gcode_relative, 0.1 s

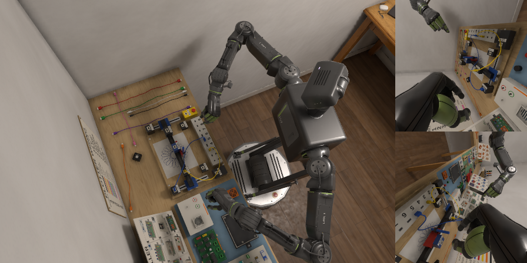R 439 -142 225, 66 16 -74, -24 97 0, 9, tips 15 30 124, 15 64 126, 6 43 75, -10 40 66, -21 39 59. L 496 249 246, 67 0 -75, 0 100 0, 12, tips 15 -28 125, 15 -66 126, 7 -43 74, -10 -40 66, -21 -39 60. Base. Camera 612 396 1424, -10 -37 -92, -98 19 3

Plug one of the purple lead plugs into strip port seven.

T1 G91 G1 X-0.7 Y0.1 Z0.3 A0.0 B0.0 C0.0 S8.9
T2 G91 G1 X-0.7 Y0.1 Z0.3
M100 (base) 5.1 -3.0 1.7
